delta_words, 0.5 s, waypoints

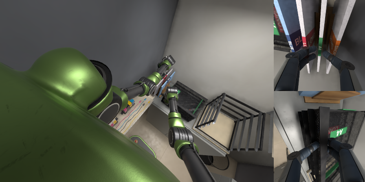R 338 824 423, 47 81 36, 52 -58 62, 5, tips 0 -9 144, 12 13 145, -12 13 146. L 270 725 695, 24 96 12, -74 10 67, 17, tips 0 18 145, 12 -16 147, -12 -16 147. Base. Camera 974, 0 84 54, 100 0 0

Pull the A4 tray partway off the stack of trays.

R left 4 up 1 near 94 tipnear 1 ccw 25 tipleft 1 close 5t500509497i500493498m500493498 L up 1 near 1 open 1t500500500i500500500m500500500 B500500500
